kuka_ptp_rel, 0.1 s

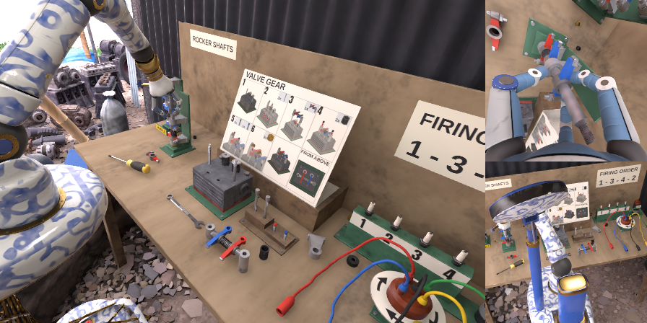R joints -16 41 24 90 -46 38 68, 600 279 187, 41 2 -91, 91 -5 41, 33, tips 0 -40 146, 15 4 144, -15 8 145. Torso joints 587. Base. Camera 85 -620 609, 61 58 -54, 72 -69 7

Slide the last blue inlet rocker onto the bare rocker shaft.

PTP_REL {A1 -2.39, A2 -0.05, A3 -3.08, A4 1.85, A5 -3.49, A6 -3.10, A7 4.54}
GRIP(18.0)
